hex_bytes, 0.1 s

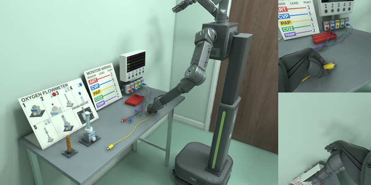R 325 25 1948, -78 34 -53, -40 40 83, 81, tips 13 -10 103, 18 89 104, 3 90 105, -11 90 102, -24 88 86. L 123 723 1319, 31 83 46, 83 0 -56, 6, tips 13 -27 105, 13 -54 106, 5 -36 62, -8 -33 55, -18 -33 50. Base. Camera 736, 1 40 92, 100 -1 0

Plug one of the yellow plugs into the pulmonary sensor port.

8008008008008008000008008008008008008008008008008008008008008008008117FF7E98058087E0FFF80A7BB7DE8058357EA8008007F28008008007FF8007F2800800800
